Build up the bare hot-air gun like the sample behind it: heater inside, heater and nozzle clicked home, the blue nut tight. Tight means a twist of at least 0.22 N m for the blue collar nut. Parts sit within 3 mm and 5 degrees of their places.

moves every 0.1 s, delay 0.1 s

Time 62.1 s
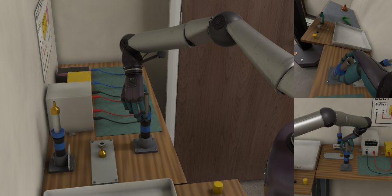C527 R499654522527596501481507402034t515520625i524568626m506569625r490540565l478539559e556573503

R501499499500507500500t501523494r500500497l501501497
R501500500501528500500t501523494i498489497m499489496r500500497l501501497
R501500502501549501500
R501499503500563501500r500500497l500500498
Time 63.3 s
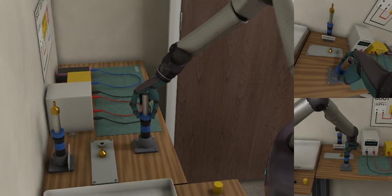C527 R499654522494596473411507546032t515521624i523567625m506569625r490542556l479541552e581538495

R505499498501554500500
R504499498501545500500
R503498499501532500500e454487454
R503498499500521499500e466494466
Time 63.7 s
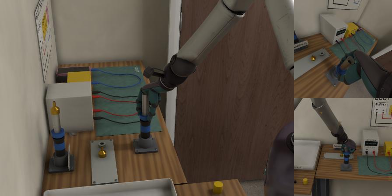C527 R500654522479596482456507590032t515522624i524568625m506569626r490542556l478542551e564529478

R502499499500515499500
R502499499500513499500
R502498499500513500500
R502499499500513500500
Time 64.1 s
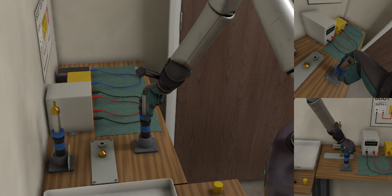C527 R500654522476596487476507597032t515521624i524568625m506569626r490542556l478542551e555529469

R502499498500513500500e469504463
R502498498500513499500e466507459
R501498499501512500500
R501498499501518500500
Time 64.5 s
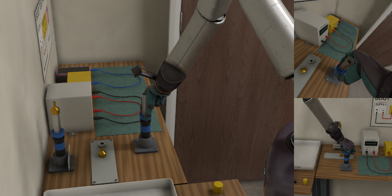C527 R500654522475596491492508599032t516521624i524568625m506569626r490542556l478542551e545530457

R501498499501534500500
R502498498499551500500
R502499496499562500500
R501499495499566500500e480523505
